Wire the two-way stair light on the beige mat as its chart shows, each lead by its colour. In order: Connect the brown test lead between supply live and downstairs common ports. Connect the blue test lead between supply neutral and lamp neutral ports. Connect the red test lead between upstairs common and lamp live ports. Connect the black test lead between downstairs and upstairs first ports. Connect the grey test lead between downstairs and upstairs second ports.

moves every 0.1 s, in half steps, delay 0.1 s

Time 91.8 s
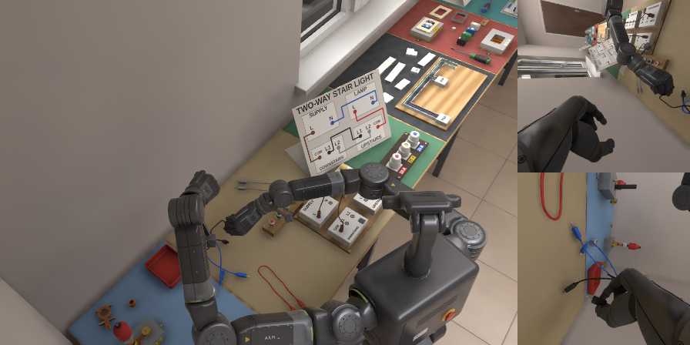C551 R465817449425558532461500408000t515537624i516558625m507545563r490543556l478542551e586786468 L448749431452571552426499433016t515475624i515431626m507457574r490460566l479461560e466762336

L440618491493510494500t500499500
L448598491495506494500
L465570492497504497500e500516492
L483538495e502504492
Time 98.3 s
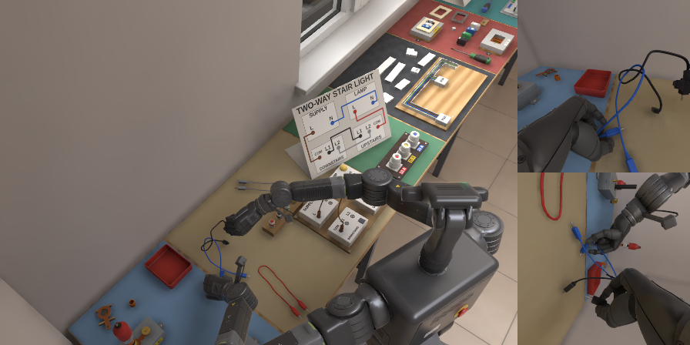C551 R465817449425558532461500408000t515537624i516558625m507545563r490543556l478542551e586781458 L458839412509582557599500485015t515475624i515431626m507457574r490460566l479461560e473766311

L506516508
hold
hold
Li500501499
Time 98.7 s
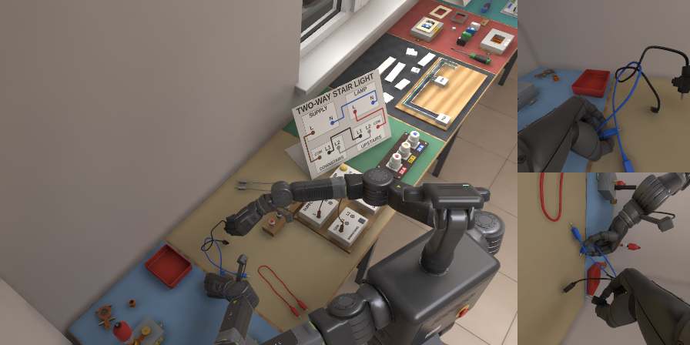C551 R465817448425557532461500408000t515537624i516558625m507545563r490543556l478542551e586781458 L458840413507582556599502485015t515475624i515431626m507457574r490460565l479461560e472767313

Lr500499502
hold
hold
hold
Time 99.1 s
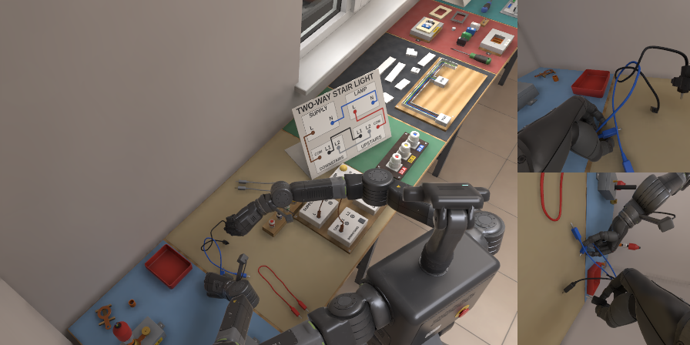C551 R465817448425557532461500408000t515537624i516558625m507545563r490543556l478542551e586781458 L458840414507583556599502485015t515475624i515432625m507457574r490460565l479461560e472768313

hold
Lr501499502
Lr501499503
hold
Lr500500503
hold
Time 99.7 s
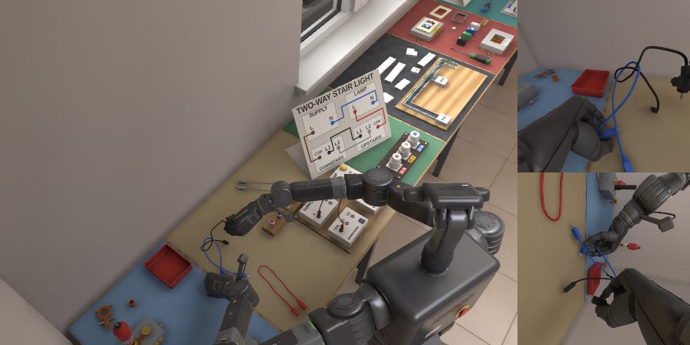C551 R465817448425557532461500408000t515537624i516558625m507545563r490543556l478542551e586781458 L458840414507583556599502485015t515475624i515432625m507457574r491460566l479461560e472768313

L504512499501500496500t500498500r500500502
L502504501495498496500t500496500i499503500r500500501
L502494501484496497500
L505494506470492502500r499500500
L508496509462488503500t500498500i500501500r500500499
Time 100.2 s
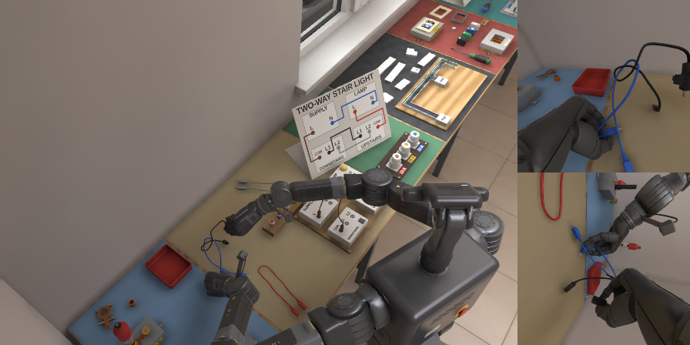C551 R465817448425558532461500408000t515537624i516558625m507545563r490543556l478542551e586781458 L458840413507587549599500487010t515471624i515434625m507457574r490460567l479461560e472768314

L510502507468490503500t501493498i501506498m500500498r500500498l500500498
L506504502t500500501i500500501m499500500r500500499l501500500
L502504499t500498500i500502500l501500500
Lt500493498i501507498m500500498r500499498l500500499
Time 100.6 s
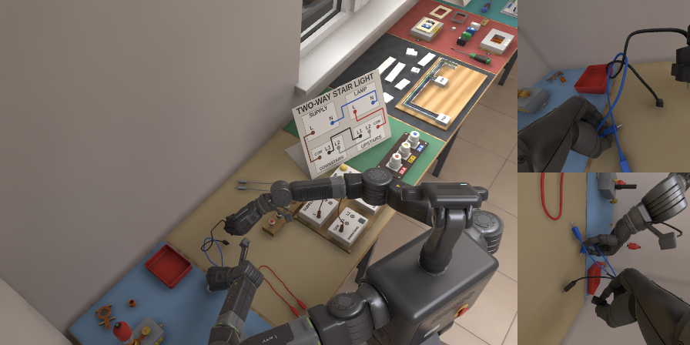C551 R465817449425558532461500408000t515537624i516558625m507545563r490543556l478542551e586781459 L459841414503594534600500492006t515468624i515436625m506457573r490460565l479461559e469772321

Lt500503500i499500500m500500501r500500501l500500501
Li499498501l500500501
Lt499507502i499495502
Lt499506502
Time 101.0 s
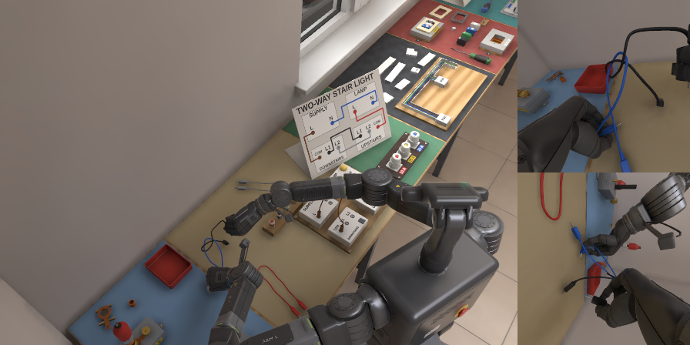C551 R465817449425558532461500408000t515537624i516558625m507545563r490543556l478542551e586781458 L458841414503594534600500492006t516469624i515437625m506457574r490460566l479461560e469772322

Lt499504501
hold
Lt499499500i500503500
L504502501500496500500t500495500i501506500
L503502503500490500500i501507500
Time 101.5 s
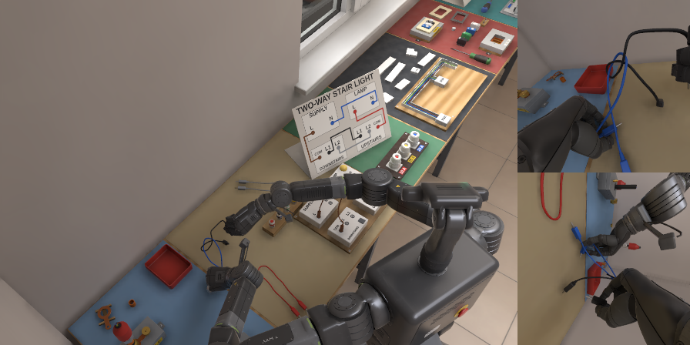C551 R465817449425558532461500408000t515537624i516558625m507545563r490543556l478542551e586781458 L458841414503594534600500492009t515470625i515435626m506457574r490460566l479461560e469772322

L503502505500490500500t500494500i501507500
Lt500494500i500507500
Lt500498499i500503499
L502504501t500492498i501509497m500500499r500500499l500500499
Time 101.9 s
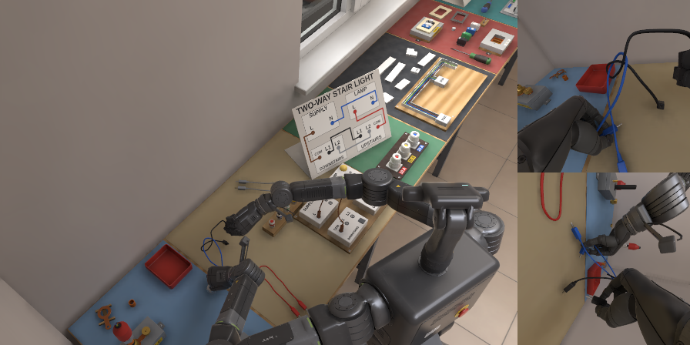C551 R465817448425558532461500408000t515537624i516558625m507545563r490543556l478542551e586781458 L459841414501594534600500497002t515467625i516442627m506457574r490460566l479461560e469773323

L507504498502498501500t501486496i502514495m500500497r500500497l500500497
L516504496506498502500t502484495i503515495l501500497
L523504494515500500500m500500497r500500497
L527506493523500501500t501486496m500500497r500500497l501499497
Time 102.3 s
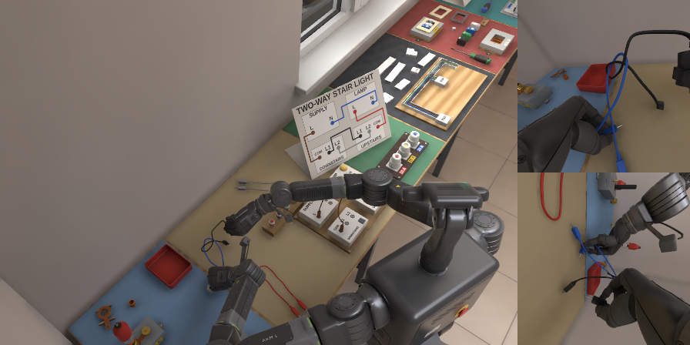C551 R465817448425558532461500408000t515537624i516558625m507545563r490543556l478542551e586781458 L459841414501593536600500498000t515464625i516443626m506457572r490460564l479461557e469773323

L526506491528500498500m500500497
L523506492530500498500m500500497r500500497
L515506492523502499500i501517494m500500497r500500497l500500498
L512506495515502498500
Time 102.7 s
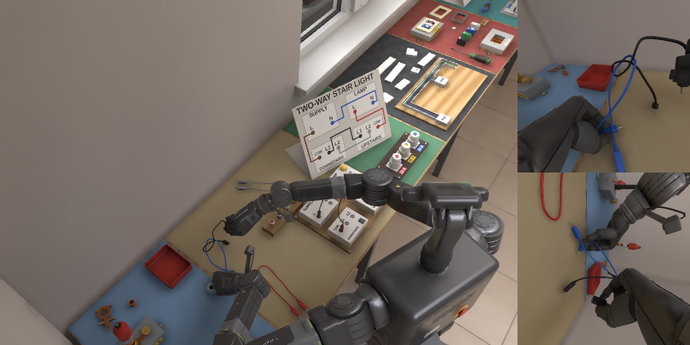C551 R465817448425558532461500408000t515537624i516558625m507545563r490543556l478542551e586781458 L463841414501586551600501498000t515463624i517442627m506457569r490460561l479460555e471772318

L507504498507500498500m500500497r500499497l500500498
L507504498502500499500
Lm500500497l500499498
hold
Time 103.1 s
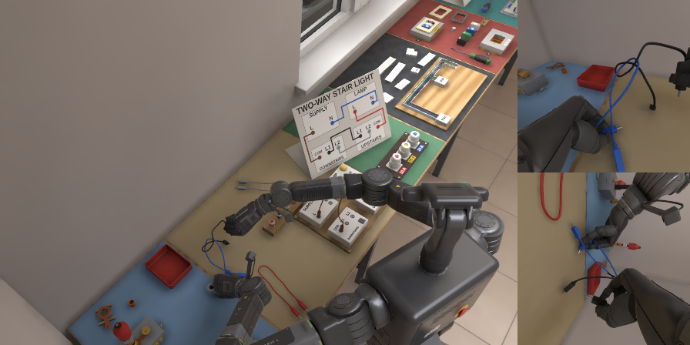C551 R465817449425558532461500408000t515537624i516558625m507545563r490543556l478542551e586781458 L464841414501582557600500498000t514463624i516442627m506456566r490459558l479460552e471771316

Lm500499498r499499499
L504504499500504500500t501493498i502510497m500499500
L501504502500512500500t500499500i500502500m500500501r500500501l500500501
L501504504500516500500t500501500i500499500r501501501
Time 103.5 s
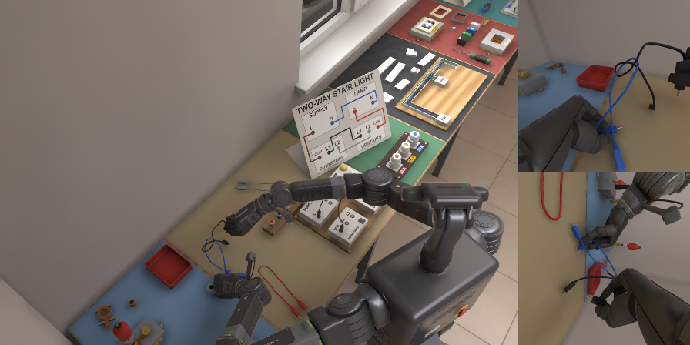C551 R465817449425558532461500408000t515537624i516558625m507545563r490543556l478542551e586781458 L464841414502582557600501496000t514463624i516441627m506456564r490459557l478459551e471771316

L501504504t500502500i500499500
Lt500503500i500498499
Lt500503500i500498499
Lt500508500i499493499m500500502r500500502l500500501
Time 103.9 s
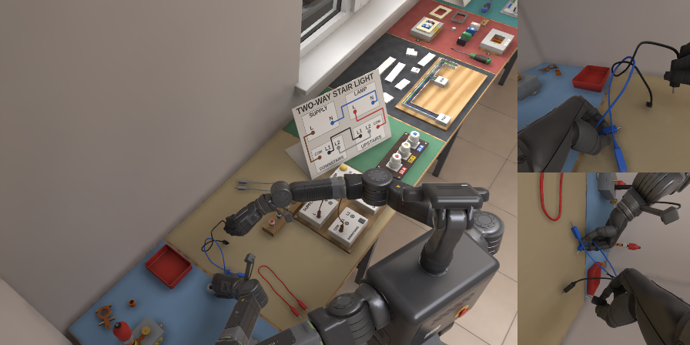C551 R465817448425558532461500408000t515537624i516558625m507545563r490543556l478542551e586781458 L463841414505582557599501490001t515464624i516439627m506456565r491460558l478459552e472770315

Lt500509500i499494499m500502504r499500504l500500503
Lt499509500i499495499m500500507r499501504l500500504
Lt499507500r499500506
Lt498503501i499498500m500499506r500500505l501502505
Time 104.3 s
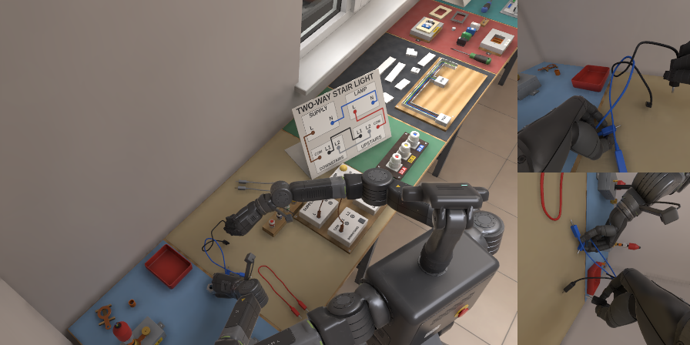C551 R465817449425558532461500408000t515537624i516558625m507545563r490543556l478542551e586781458 L464841414505582557599501490009t516471624i515435625m506457570r490460562l478459555e472770315

Lt499496500i500503500m500500503
Lt500488498i501510498m500500499r500499499l501501500
Lt501482495i503517495m500500497r500500497
Lt500484495m500500497
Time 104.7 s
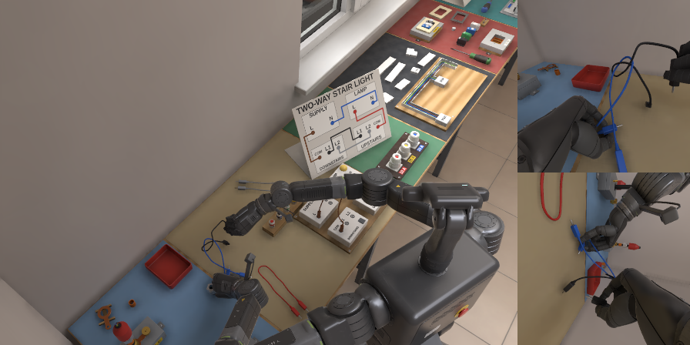C551 R465817448425558532461500408000t515537624i516558625m507545563r490543556l478542551e586781458 L464841414506582557599500490002t516466623i516440624m506457572r490460565l479461558e472770315

Lt499491497i501508497m500500497r500500497l501499497
Lt499496499i500504499m500500497r500500497
Lm500500497
Lt499497499i500503499m500500497r500500497l500500498
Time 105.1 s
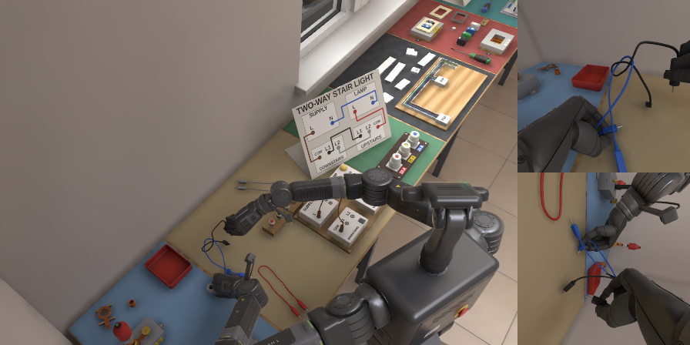C551 R465817449425558532461500408000t515537624i516558625m507545563r490543556l478542551e586781458 L464842414506582557599500490000t517464623i516441624m506457568r490460561l479460555e472770315

Lt499498500i500502500m500500497l500500498
L502500501496500499500t499500500i500500501m500499498r500499498
L501500502489498501500t499501501i500499501m500499500r500498500
L503500505485498502500t499502500i500498500m500500502r500499501l500500502
Lt499500500i500499500m500500504r500500503
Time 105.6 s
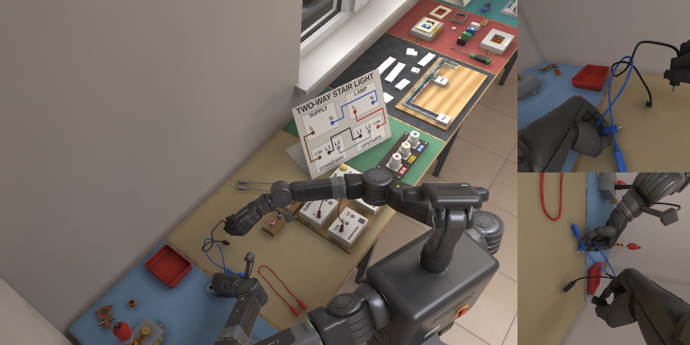C551 R465817448425558532461500408000t515537624i516558625m507545563r490543556l478542551e586781458 L463841414505583555600500490001t517465623i516441625m507456565r490459559l479460553e471770316

Ll500500503
Lt499501501i500499501m500500503r500501503
Lm500500503l500501502
hold
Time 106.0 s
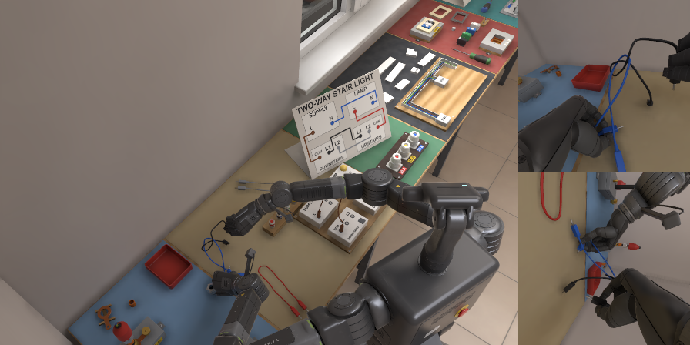C551 R465817448425558532461500408000t515537624i516558625m507545563r490543556l478542551e586781458 L464841415505586551600500491002t516465623i516440625m507456569r490459562l479460556e471771317

Lt499497499i500503499r499500501l500501502
Lt500491497i501510497m500500499r499499499l501500500
Lt500484494i502517494m500500497r500499498l501499498
Lt501483494i503517494r500500497
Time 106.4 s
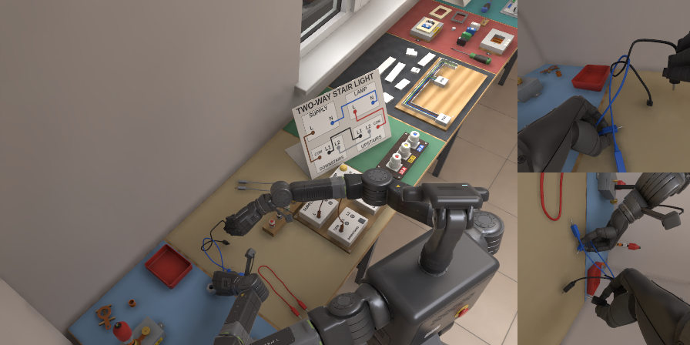C551 R465817448425558532461500408000t515537624i516558625m507545563r490543556l478542551e586781458 L464841415505586551600500491001t516464623i516441625m507456571r490460563l478461557e471771317

L502500499m500500497r500500497l501499498
L501498496i503516494m500500497r500500497l500500498
L500494487t500483494m500500497l500500498
L501490475t500485495i501514494m500500497r500499497l500500498
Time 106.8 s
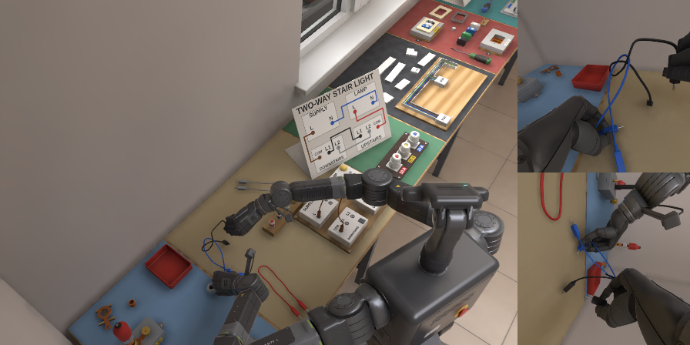C551 R465817448425558532461500408000t515537624i516558625m507545563r490543556l478542551e586781458 L463841415505586551600500491000t517463623i517442625m507456567r490459560l479460555e471771317

L506482466t499491498i500509497m500500497l500499498
L507474462t500494498i500506498m500499498l500499498
L510468467m500499498r500499498
L509466476l500499499
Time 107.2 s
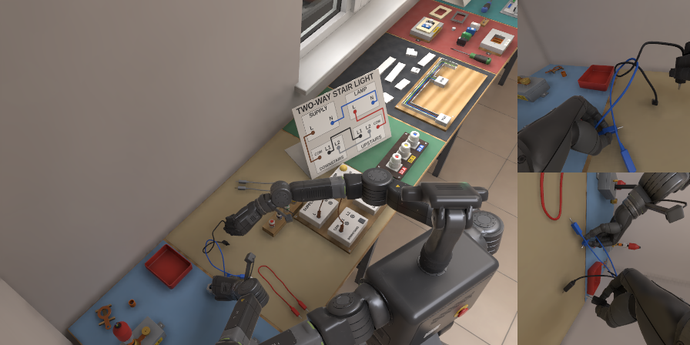C551 R465817449425558532461500408000t515537624i516558625m507545563r490543556l478542551e586781458 L464839409505586551600500491000t516464624i516441625m507456564r490458557l478459552e473767311

L508470486i501507498r500499499
L504482493
hold
hold
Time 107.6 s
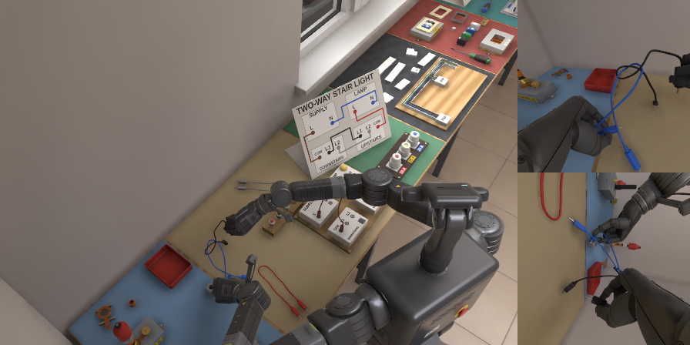C551 R465817449425558532461500408000t515537624i516558625m507545563r490543556l478542551e586781458 L465834405505586551600500491001t516464624i516441625m507455563r490457556l478458551e475763307

hold
R503492505 L501490498487512500500
R503486511t502520492i504481492 L499480498476526503500
R502482515500502500500t502521492i504480492 L497468497469536507500
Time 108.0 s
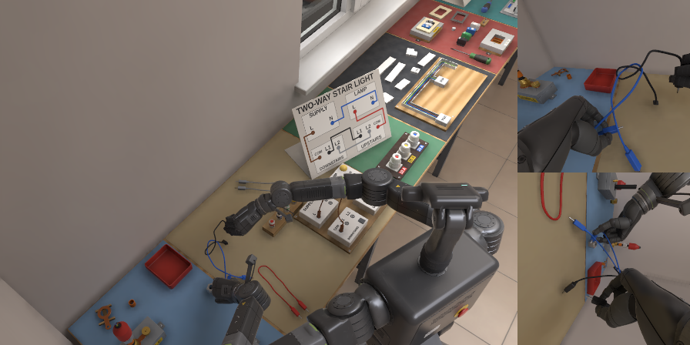C551 R465817449425558532461500408000t515537624i516558625m507545563r490543556l478542551e586781458 L465834405506587549599500488001t516464624i516441625m507455563r490457556l478458551e475763307

R502484515 L495462496466538509500
R502488513500504500500 L490448493467538511500
R502488513500504500500t508519493i496481491 L486436490467540513500
R502490513500504500500 L483418487468540518500
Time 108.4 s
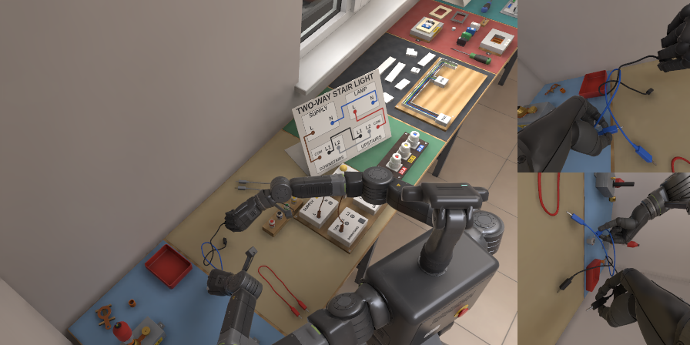C551 R465815452425558533459500409000t510540623i525555625m507545563r490543556l478542551e586779459 L463827403510596527594500465001t516464624i516441625m507455563r490457556l478458551e476760305

R500490513500504500500t512517493i495481490 L481406486467542519500
R501492511500506500500t508517493i494483492 L479396486467542521500
R501492511501506502500 L480392490468542524500
R503494511499506502500 L483390495469544526500
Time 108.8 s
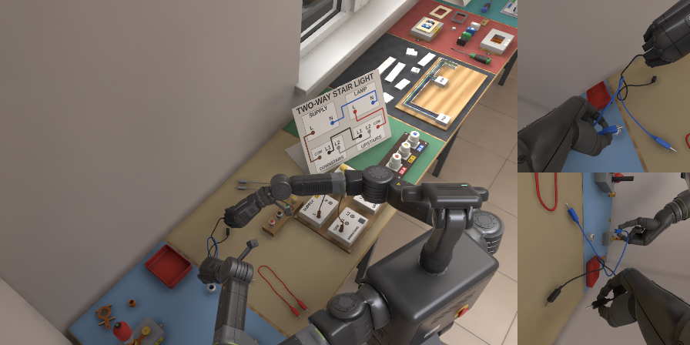C551 R464813454427558535457500410000t510538623i519557625m507545563r490543556l478542551e586778459 L459811400503600504581500441001t516464624i516441625m507455563r490457556l478458551e477759304

R503496511500506500500t506520493 L487394500473544529500
R502496509500508500500 L491396510474544532500t500492498i501508498
R502496509502508501500 L494404513476542531500
L497438512486528521500
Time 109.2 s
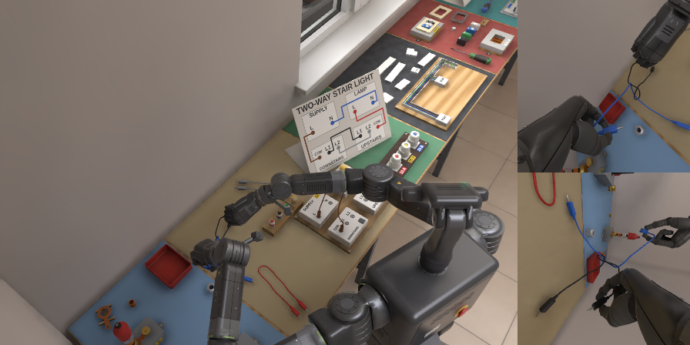C551 R464813457428558539453500412000t508541623i524556625m507545563r490543556l478542551e586777460 L455790399482598487560500420001t516464624i516441625m507455563r490457556l478458551e474760309

R503496503 L501474504t500492498i501509497
hold
hold
hold
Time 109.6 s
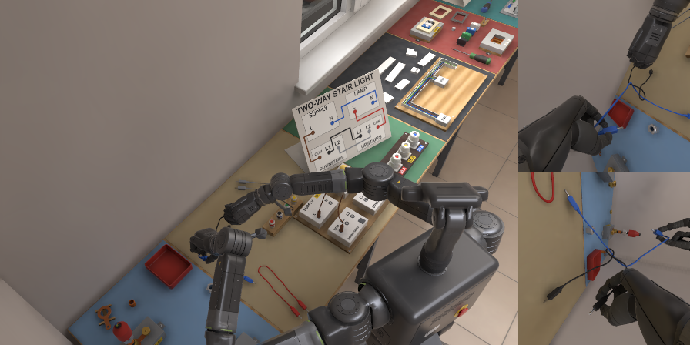C551 R464813458429557541451500413000t507542622i524556625m507545563r490543556l478542551e586776460 L454782400472594484550500413001t515464624i516441625m507455562r490457556l478458551e472761314

hold
hold
hold
R503498503500502500500 L501460511494516515500
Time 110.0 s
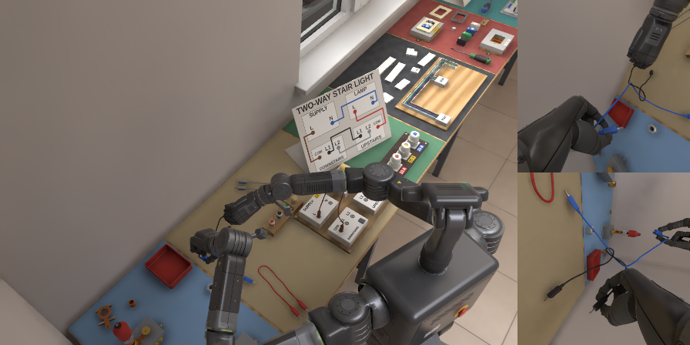C551 R464812457429557540451500413000t507542622i524556625m507545563r490543556l478542551e586776460 L454782400472595484550500414001t515464624i516441625m507455562r490457556l478458551e472761314

R503496505500506500500 L498422520488532528500
R503496509500508500500 L498398529485542537500
R503500509500508500500 L498398529487544538500
R504502507500506500500 L500400529489544538500
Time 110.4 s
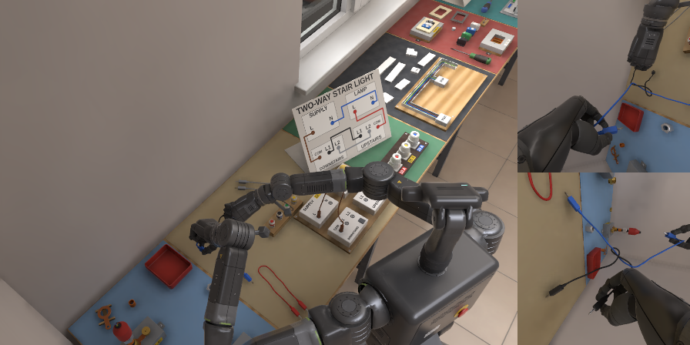C551 R464812459430557543448500415000t507542622i524556625m507545563r490543556l478542551e586775460 L452771404456588484535500406001t515464624i516441625m507455562r490457556l478458551e469762321

R503502505500506500500 L500400527492542539500t501490497i502510497
R503504505500506500500 L501402525494542540500t501491497i502509497
R502508507500506500500 L501404523499542539500t501490497i502510497
R502510507500506500500 L504410520501542538500
